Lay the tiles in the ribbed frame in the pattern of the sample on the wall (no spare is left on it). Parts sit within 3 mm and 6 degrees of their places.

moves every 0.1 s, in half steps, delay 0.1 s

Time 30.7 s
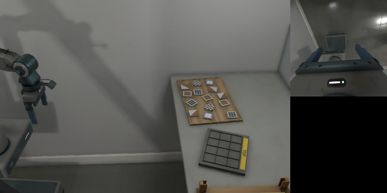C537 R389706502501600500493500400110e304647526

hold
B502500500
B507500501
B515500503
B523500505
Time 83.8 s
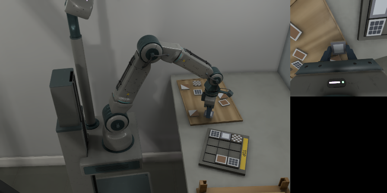C537 R578761558501600500469500405046e502658545

R479494374
R480498372
R483500372
R482504373
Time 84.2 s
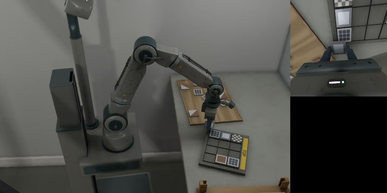C537 R574759533501600501469501405046e499655537

R479508374
R480512377
R482512388
R485512406
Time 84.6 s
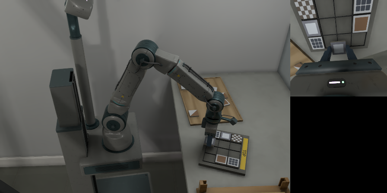C537 R571761508500600500469501405046e499656530

R490508433
R495502462
R499500483
hold
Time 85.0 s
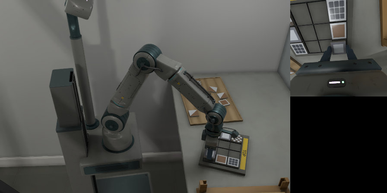C537 R569762493500600500469500405046e501657525

hold
hold
R499506502
R499514502
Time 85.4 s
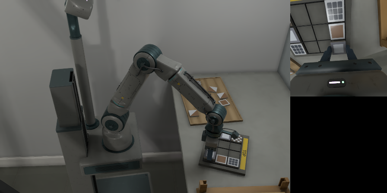C537 R569762492500600500469500405046e501657524

R500520500
R500518500
R500512500
R500506500
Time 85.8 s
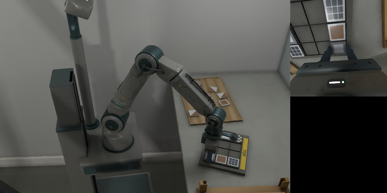C537 R569766492500600500469500405046e503658524

hold
hold
R500502500500500500510
R500502500500500500508
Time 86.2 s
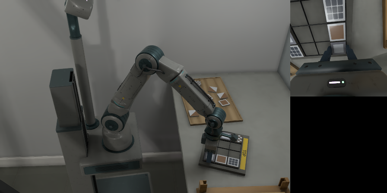C537 R569767492500600500469500405052e503658524

R500500500
R500492500
R501486503
R501480510500498500500
